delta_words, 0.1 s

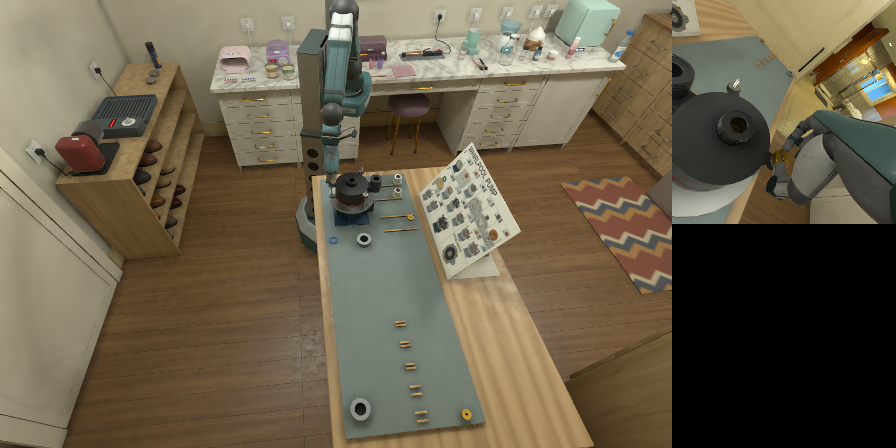R -22 852 879, -9 100 0, -3 0 -100, 11, tips 17 28 106, 18 65 109, 6 45 65. Base. Camera 1921, 0 78 63, 100 0 0

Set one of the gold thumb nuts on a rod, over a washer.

R away 1 open 3t500497500i500502500m500500501 B500500500
